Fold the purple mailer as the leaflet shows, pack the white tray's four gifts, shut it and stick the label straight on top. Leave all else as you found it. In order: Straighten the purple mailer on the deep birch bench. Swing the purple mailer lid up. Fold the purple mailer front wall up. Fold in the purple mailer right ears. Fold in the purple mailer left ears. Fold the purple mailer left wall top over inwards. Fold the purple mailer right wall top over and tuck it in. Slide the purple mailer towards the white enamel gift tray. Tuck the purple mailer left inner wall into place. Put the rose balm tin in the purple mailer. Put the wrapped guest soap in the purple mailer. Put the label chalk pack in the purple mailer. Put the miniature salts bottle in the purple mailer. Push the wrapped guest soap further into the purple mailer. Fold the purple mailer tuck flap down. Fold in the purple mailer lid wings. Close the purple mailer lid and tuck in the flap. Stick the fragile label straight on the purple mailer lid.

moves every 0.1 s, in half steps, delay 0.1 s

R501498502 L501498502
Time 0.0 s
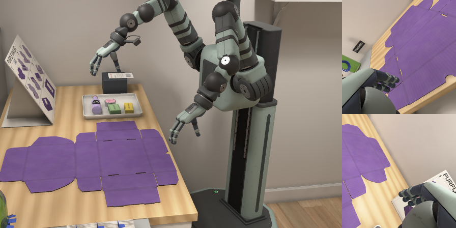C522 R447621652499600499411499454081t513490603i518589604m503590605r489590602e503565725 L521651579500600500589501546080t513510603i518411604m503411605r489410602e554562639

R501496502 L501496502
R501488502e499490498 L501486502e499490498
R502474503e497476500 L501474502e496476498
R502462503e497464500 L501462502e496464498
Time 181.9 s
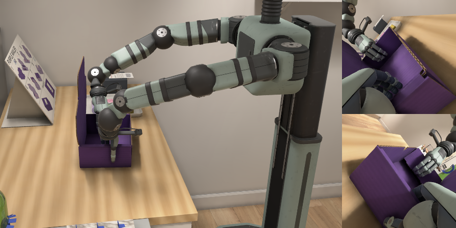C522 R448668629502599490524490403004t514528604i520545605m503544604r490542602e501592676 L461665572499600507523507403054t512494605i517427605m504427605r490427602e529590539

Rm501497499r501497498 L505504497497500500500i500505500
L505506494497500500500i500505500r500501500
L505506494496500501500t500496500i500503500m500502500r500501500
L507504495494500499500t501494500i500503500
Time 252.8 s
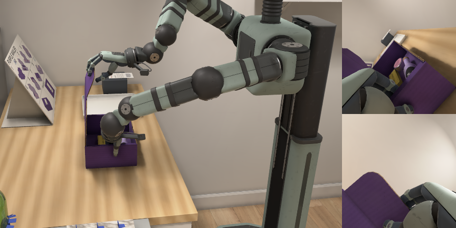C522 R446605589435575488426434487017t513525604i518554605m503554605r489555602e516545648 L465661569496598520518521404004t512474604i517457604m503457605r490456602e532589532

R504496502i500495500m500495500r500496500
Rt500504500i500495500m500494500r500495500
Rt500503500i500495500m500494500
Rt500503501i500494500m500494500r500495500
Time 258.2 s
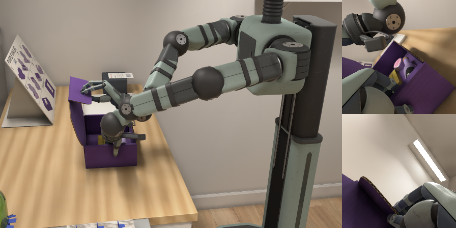C522 R439621588402511482489401497001t513535603i515548607m501549607r490547603e513589633 L465661569496598520518521404004t512473604i518456605m503457605r489455602e532589532

R500528503497500500500
R501526502 Lm501511494
hold
hold
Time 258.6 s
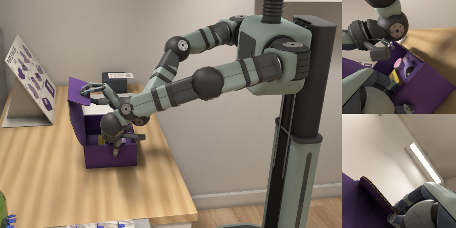C522 R438622588402507482493400498001t513536603i515548607m501550607r490548603e514592632 L464661569496598520518521404004t512473604i518456605m505456605r489455602e532589532

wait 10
R505520504499498488500
R512508506503498476500
R520492508503500463500
R529482509506500459500 Lt504481493m499510494
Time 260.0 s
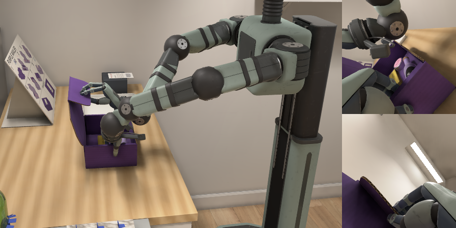C522 R440620588403517482483401496001t513536603i515549607m501550607r490548603e511585635 L464661569496598521518521404004t512473604i518456605m505456605r489455602e532589532

R530478508506500459500
R529476509507500461500
R527476508505500462500e487438548 Lm503512493
R526478509505500462500m502489495e490442541
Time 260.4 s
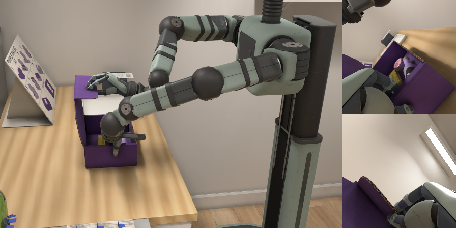C522 R445615589409538483462408492000t513535603i515547606m502548606r490547603e507572644 L465661569496598520518521404004t512473604i518456605m501457605r489456602e532589532

R523480508506500464500e499444530
R516488506504500475500 Lm500510494
L504498502
hold
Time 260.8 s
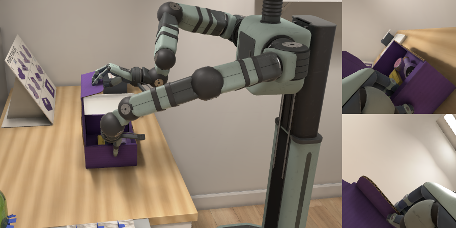C522 R448612590418555484446417490000t513535604i515546606m502547606r490546603e507565648 L464661569496598520518521404004t513474604i518456605m507457605r489456602e532589532

Lm497509495
Rt502518492i501486494m501493497r500497499 Lt502485495i499506498m497507496
Rt500506498i501495499m501498499r500499500 Lt501495499i499502499m499502499r500501500
Rt500499500i500501500m500501500r500501500 Lt500501500i500499500m501500500r500499500
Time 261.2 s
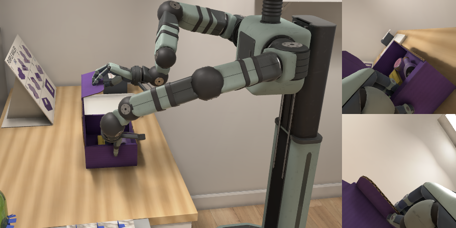C522 R448612590418556484445417490000t513535604i516547606m502547606r489547603e507565648 L465661569496598520518521404005t513474604i518456605m506456605r489455602e532589532

Lm502500500
Rt500499500i499502500m500501500r500501499 Lt500501500m501500500r500499500
Ri499502500r500501500 Li500499500m501499500r500499500
Rt500498499i499504499m500503499r500503500 Lt500502500i500494500m500495499r500495500
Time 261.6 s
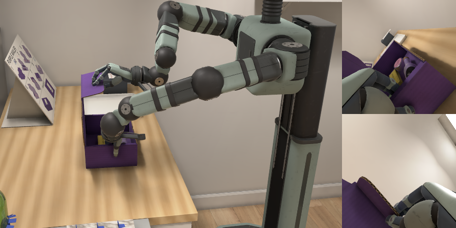C522 R448612590419556484445417490003t513532604i515547607m502549607r490548603e507565648 L465661569496598521518521404009t513476604i518454605m508455606r489454603e532589531

Rt500493499i500509498m500506499r500507500 Lt500506500i500489500m500489499r501493499
Rt500488500i501513497m500508499r500507499 Lt500508500i500487500m498488500r500489500
Rt500487501i503517496m501509500r500510500 Lt500510500i500487501m497491500r500487500
Rt500488501i502511500m501509500r500509500 Lt500506500m498492500
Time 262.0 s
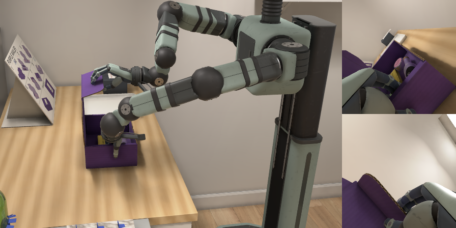C522 R448613590419557484444417490023t513522604i516560604m502557605r490556602e507565648 L464661569496598521518521404028t512483604i519441605m506443605r489443602e532589531

Rt500493501i502504501r500508500 Lt500502500i499496500m498494500r500494500
Ri501499502 Lt500499500
hold
hold
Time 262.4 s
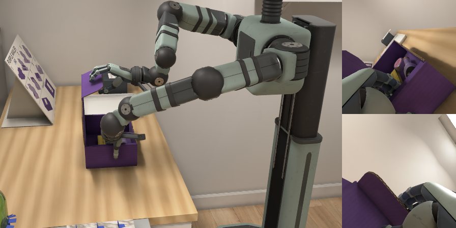C522 R448613590419556484444417490035t513515605i518564605m503563605r490564602e507565649 L464661569496598521518521404035t512485604i518437605m504437605r489437602e532589531

Ri500499500 Lm499500500
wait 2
R508498504
R526498506e487532519
R548498505e473582546
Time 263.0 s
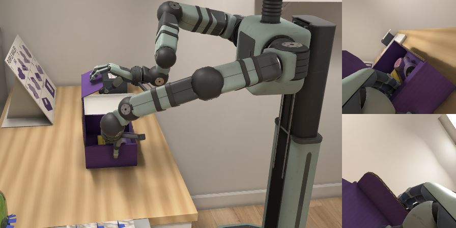C522 R451612590419557484444418489035t513515605i518563605m503563605r490564602e506567650 L465661569496598521518521404035t513485604i518437605m503437605r489437602e532589531

R554494521497498495500e467610582 L503474500500498500500
R549486549491496487500e478602608 L503430498502494499500
R534474576484494477500e491554626 L504410488507482493500
R519464597479492466500e500466635 L507420475514464485500
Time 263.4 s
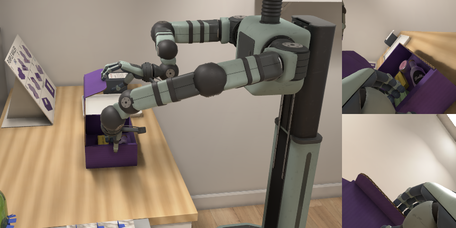C522 R458611598425563479437423493035t513515605i518563605m503563606r490564602e501588672 L464650567497597523524523406035t513485604i518437605m503437605r489437602e535582526

R507466607474490457500e521386651 L510444466519454482500
R503470608472490454500 L508456463521450481500
R491480602472488454500 L508462463521450478500
R470494592472486454500 L507460465522450479500
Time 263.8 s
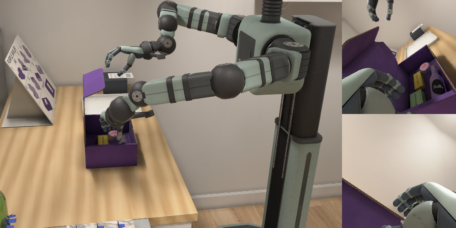C522 R459605620450577461416446501035t513515605i518563605m503563606r490564602e510570706 L466639560500593536559529425035t513485604i518437605m503437605r489437602e546582514

R444512581472486456500 L507462465522450479500
R425530567474488460500 L506462464522448479500
R415542557476490463500 L508462463522450479500
R415548553478490462500 L508462463522450479500
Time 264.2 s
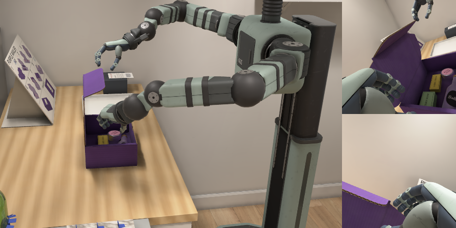C522 R445611634478579442404474500035t513515605i518563605m503563606r490564602e519575720 L467631553498586551586528457035t513485604i518437605m503437605r489437602e557583506

R415550553478490462500e479530478 L500464466521450478500
R415548553476490463500 L486466473521450478500
R435538543482494471500 L462468480521450481500
R469516522490498485500 L440472488521450481500e468502517
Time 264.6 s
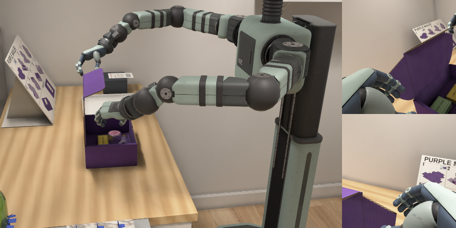C522 R428621645503571429400500496035t513515605i518563605m503563606r490564602e514580715 L461623547488577562599516500035t513485604i518437605m503437605r489437602e562583503

R496502505 L428476492519450479500e448502530
R506498501500500500500 L425476494521450478500
L442480497517460486500
L473490500508480494500
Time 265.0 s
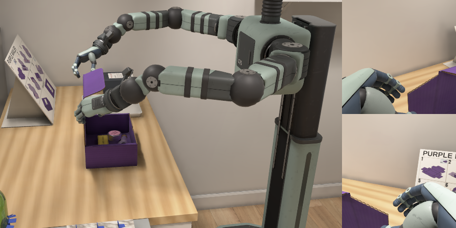C522 R428621645504570429400501495035t513515605i518563605m503563606r490564602e513580714 L448619546478571567595501530035t513485604i518437605m503437605r489437602e552582509

L494496499502494499500
hold
hold
hold
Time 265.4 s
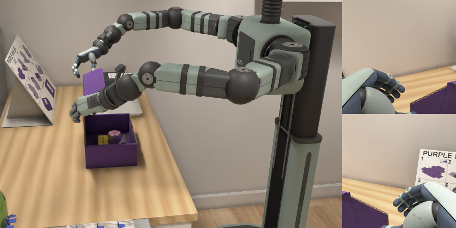C522 R428621645504570429400500495035t513515605i518563605m503563606r490564602e513580714 L447619546477571567595501532035t513485604i518437605m503437605r489437602e551582510

hold
R502498499
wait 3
R504508488t500505500i500497500m500496500r500496500 L501510512t500496500i500503500m500504500r500504500
R504518478t500506500i500495500m500494500r500495500 L496522522t500495500i500504500m500505500r500505500
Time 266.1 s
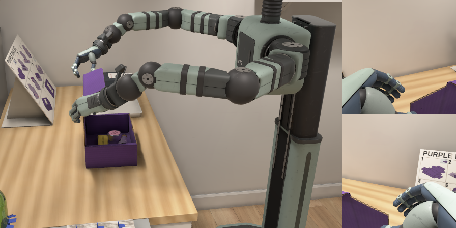C522 R428621644504570429400500495034t513516605i518563605m503563605r490563602e513581713 L447619546477571567595501532033t513484604i518438605m503438605r489438602e551582510

R505522472501500502500t500506500r500495500 L494528529t500495500i500504500m500505500r500505500
R503522473t500506500i500495500m500494500r500495500 L492528527t500496500i500504500m500505500r500505500
R506520474t500505500i500495500m500494500r500495500 L494526529t500496500i500504500m500505500r500505500
R505518477t499505500i500495500m500494500r500495500 L494524526t500496500i500504500m500505500r500505500
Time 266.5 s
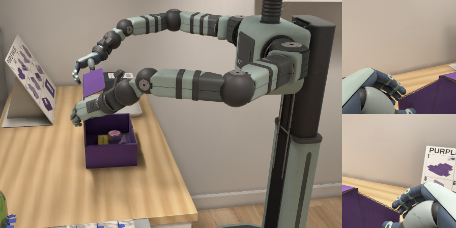C522 R428627638503571429400500495018t513524605i518555605m503554606r490555602e511583711 L444626553477571567595501532021t513478604i518444605m503445605r489445602e548585512

R506510484t499505500i500495500m500494500r500495500 L497514517t500496500i500504500m500506500r500505500
R503502493t500506500i500495500m500494500r500495500 Lt500496500i500504500m500506500r500505500
Rt500506500i500495500m500494500r500495500 L503498500t500496500i500504500m500506500r500506500
R503498500t500506500i500495500m500494500r500495500 Lt500495500i500504500m500506500r500506500
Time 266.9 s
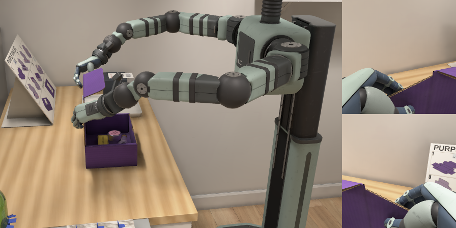C522 R428628636503571429400500495007t513530605i518550605m503548606r490550602e511584710 L444628554477571567595501532012t513474605i518448605m503451606r489450602e547586513

Rt500506499i500495500m500494499r500495500 Lt500495500i500504500m500506500r500506500
Rt500503499i500495500m500498499r500495500 Lt500495500i500504500m500505499r500506500
Rt500501499i500494500r500498500 Lt500495500i500505500
Rt500507498i500498499m500497499 Lt500500499i500505500m500501500r500501499
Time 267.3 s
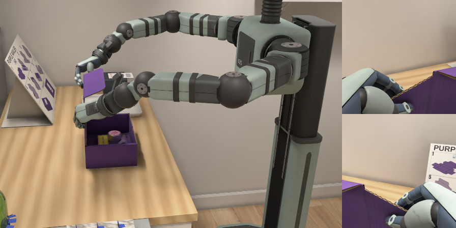C522 R428628636503571429400500495001t512531605i518545606m503545606r489546603e511584710 L444628554477571567595501532003t513470605i518453605m503456606r489456603e547586513

Rt501513496i500497497m500496498r500498499 Lt500500499i500505500
Rt502518494i499494496m501494498r500497499 Lt500494498i500501499m500502499r501503499
Lt501489497i500503498m501504498r501502499
R503498500498502501500 L504498499500498500500t501484495i500505497m501505497r501503499
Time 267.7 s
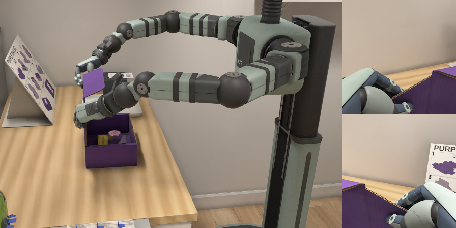C522 R428628636503571429400500495000t513534605i517544605m504545606r489546603e511584710 L444628554477571567595501532000t513468604i518456605m503456606r489456603e547586513

R504498502498510501500t501515494m500494497r501496498 L506498501500490500500t501485495i499506497m501505497
R507498503500518500500 L508498501500482500500m500506497
R508498501500522500500 L508498501500478500500
R508498501500522500500 L508498501500478500500
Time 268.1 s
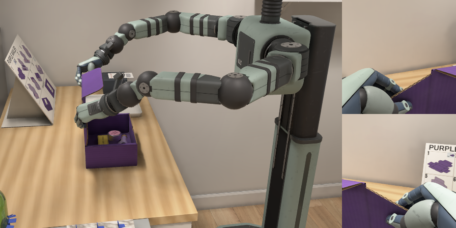C522 R429628636495571429400499506000t513533605i517544605m503545606r489546602e512584712 L444628554470571564591501542000t513468604i517457604m503456606r490456603e548587512

R508498501500524500500 L508498501500476500500
R508498501500524500500 L508498501500476500500
R508498501500524500500 L508498501500476500500e496512505
R510500503500522500500 L510500503500478500500
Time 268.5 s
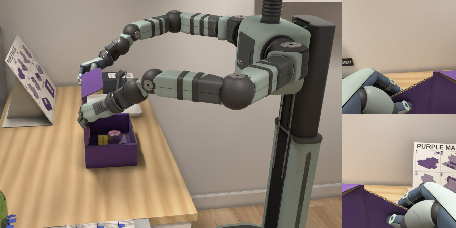C522 R430628636483570431403499522000t512533605i517543604m503545606r489547603e512584713 L445627555459571558582501557000t512468604i517457604m503456606r489454603e549587511

R513500501500522500500i500496498r501496498 L512500504500478500500t502486495i500504498r501506497
R517500500500524500500 L516500506500476500500
R519500499500524500500 L517500507500476500500
R519500499500522500500e495506489 L519500509502478499500
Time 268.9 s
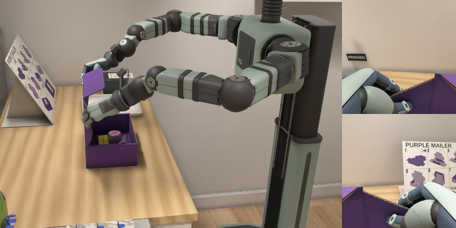C522 R432628636472570435408499538000t512533605i517543604m503545606r490548603e512583712 L447628555450570550572501569000t512468604i517457604m503456606r490454603e549588512

R525500494500522497500e491506484 L520500515502478499500i500503499m501507496r500506497
R532502487500522497500 L524500524500478500500
R540500474500518500500 L527500538500482500500
R543500460500510500500 L527500552502490499500
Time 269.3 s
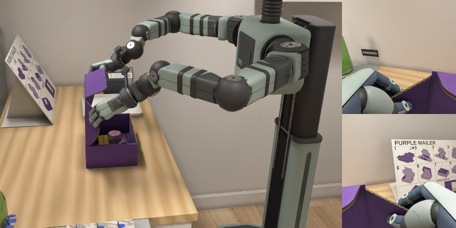C522 R438628635462570440415499552000t512534604i517545605m503545606r490546602e510584709 L452628559443570542561501580000t513467604i517456604m503456605r489456602e546589515

R538500446 L518500563502498499500i500506498r501502499
R529500440499496498500t501513495r499500500 L506500564
R520500452 L501500550502506499500t499489496i500508498r500499501
Lt498487495i500512496m500507497
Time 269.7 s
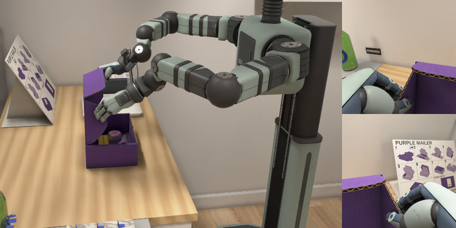C522 R443628628460571442416497555002t517536604i516554607m503548607r490544601e507583703 L454627567441571539558503582003t518466604i516447607m503452607r490458601e541589520

R509504471496492498500t498513495i501485495
L498506526
R507504475
hold
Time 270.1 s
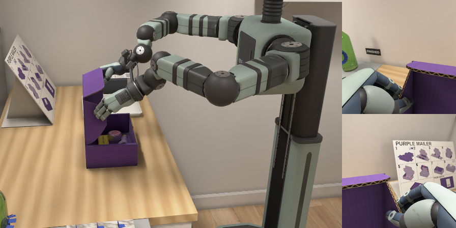C522 R443628628459571443417497556002t517537603i517555607m503549607r489544601e507583702 L454627568441571539557503582003t519464603i515446607m502452607r490458602e540588521

R507504478t498508497i500487497m501492497 L501506522t497492497i501513497m501507497
R505502489t499503499i500496499m500497499 L502506510t499497499i501504499m501503499
R503502500t500499500i500501500m500501500 L505506497t500501500i500499500m500499500
R496502512r500501500 L503504483503506498500r500499500
R489502520498498497500t500499500i500501500m500501500r500502500 L499502474503502498500t500501500i500499500m500499500r500498500
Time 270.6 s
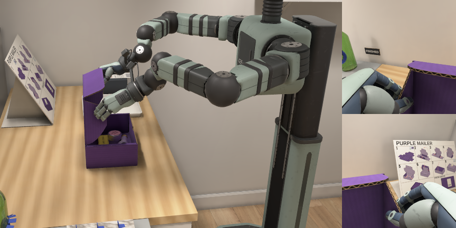C522 R443628629461571441416498554004t518536604i516556607m502550607r489544601e508583705 L454628567442571541559502581004t519465603i515445607m502451607r490458602e542588518

R486498525t500498500i500501500m500502500r500502500 L496498471502498499500t500502500i500499500m500499500
R488494525497502500500t500496500i500503500m500503500r500504500e510504515 L500494468t500504500i499497499m500497499r500496500
R501478536498498501500t498492501i500505500m500507499r500505500e517498532 L516478467501502502500t498508501i500496499m500493499r500494500
R513466542497492500500t497488501i501506499m501508499r500510500e528496546 L529466465504508502500t496512501i501495499m501491499r500485500
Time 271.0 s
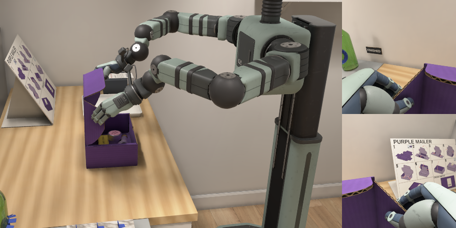C522 R439628634461570440416500554008t518534604i516558607m502552607r489548601e511583710 L454628560443571541558501581009t519468603i515443607m502449607r490454602e546587514

R506478543491476501500t496486501i501507499m501509499r500510501e542504566 L521478461508524504500t495514501i502494499m501490499r500489500e562504449
R489502540485460503500t497485500i501508499m501509499r500513501 L504502458513540508500t496514500i502493499m501490499r500487500
R474514540483450504500t498489500m500507499r500511501 L491514453515548511500t497510500r500490500
R467516536482448505500i500502500 L482514454514552512500i501497500
